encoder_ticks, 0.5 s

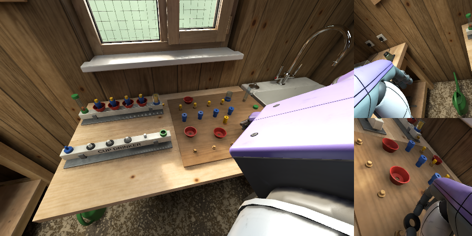R joints 65 129 -103 116 26 17 54, 173 -525 44, 0 -1 -100, 100 6 0, 13, tips 18 27 107, 17 65 108, 7 44 67, -10 40 59. L joints 128 89 -63 121 91 -92 32, 399 361 341, 0 0 -100, -100 0 0, 96, tips 15 12 123, 21 -106 124, 4 -106 125, -13 -107 122. Torso joints 429. Base. Head -44 44. Camera 146 -57 475, 52 -50 -70, -69 -72 0
2789,3520,877,3363,2339,2247,2663,13,18,27,107,17,65,108,7,44,67,-10,40,59,3501,3059,1334,3425,3079,1002,2414,96,15,12,123,21,-106,124,4,-106,125,-13,-107,122,429,0,0,2048,1549,2549

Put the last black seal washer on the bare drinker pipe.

2721,3484,1108,3534,2406,2007,2742,0,18,32,104,18,59,105,7,45,63,-10,42,56,3501,3059,1334,3425,3079,1002,2414,96,15,12,123,21,-106,124,4,-106,125,-13,-107,122,429,0,0,2048,1550,2549
